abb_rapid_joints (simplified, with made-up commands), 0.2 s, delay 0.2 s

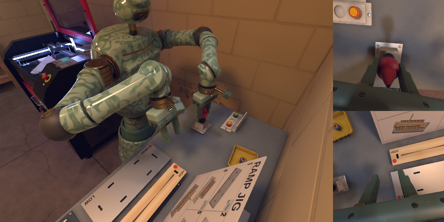R joints 100 66 -69 119 -139 124 19, 487 -322 163, 28 -5 -96, -19 -98 0, 40. L joints 116 -7 -105 67 -100 96 -158, 515 -84 90, 0 0 -100, -33 -94 0, 40. Torso joints 250. Base. Camera 667 -639 576, -41 65 -64, 86 50 -4
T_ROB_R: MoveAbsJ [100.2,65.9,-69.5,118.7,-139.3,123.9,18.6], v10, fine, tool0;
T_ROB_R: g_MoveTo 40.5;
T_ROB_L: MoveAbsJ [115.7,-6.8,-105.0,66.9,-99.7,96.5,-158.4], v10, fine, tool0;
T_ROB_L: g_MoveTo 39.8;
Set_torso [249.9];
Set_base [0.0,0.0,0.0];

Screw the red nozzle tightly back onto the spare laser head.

T_ROB_R: MoveAbsJ [100.2,65.9,-69.4,118.7,-139.3,123.9,18.5], v10, fine, tool0;
T_ROB_L: MoveAbsJ [115.1,-6.9,-103.8,66.6,-101.3,97.8,-155.7], v30, fine, tool0;
T_ROB_L: g_MoveTo 54.8;
